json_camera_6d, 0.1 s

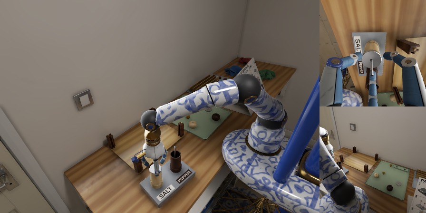R -20 256 791, 4 82 57, -18 -55 81, 58, tips 0 -37 147, 32 19 147, -32 18 147. Base. Camera 812, -6 -82 -56
{"arm": {"position": [-0.020, 0.256, 0.791], "rotation": [-0.982, 0.140, -0.125, -0.183, -0.552, 0.813], "gripper": 0.058, "thumb": [0.000, -0.037, 0.147], "index": [0.032, 0.019, 0.147], "middle": [-0.032, 0.018, 0.147]}, "base": [0.000, 0.000, 0.000]}

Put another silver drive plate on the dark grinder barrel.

{"arm": {"position": [-0.020, 0.248, 0.786], "rotation": [-0.982, 0.140, -0.125, -0.183, -0.552, 0.814], "gripper": 0.057, "thumb": [0.000, -0.037, 0.147], "index": [0.031, 0.018, 0.147], "middle": [-0.032, 0.018, 0.147]}, "base": [0.000, 0.000, 0.000]}
